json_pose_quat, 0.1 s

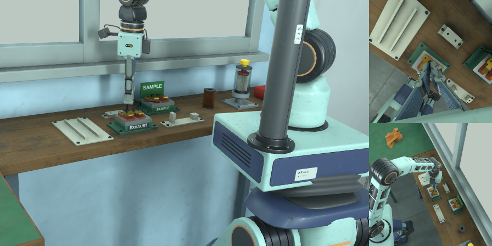R 419 263 89, 1 0 -100, 91 -41 1, 4. Camera -705 610 454, 85 -40 -35, -39 -92 8
{"arm": {"position": [0.419, 0.263, 0.089], "rotation": [0.004, 0.839, 0.544, 0.006], "gripper": 0.004}}

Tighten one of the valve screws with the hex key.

{"arm": {"position": [0.417, 0.264, 0.087], "rotation": [0.001, 0.931, 0.365, 0.005], "gripper": 0.000}}
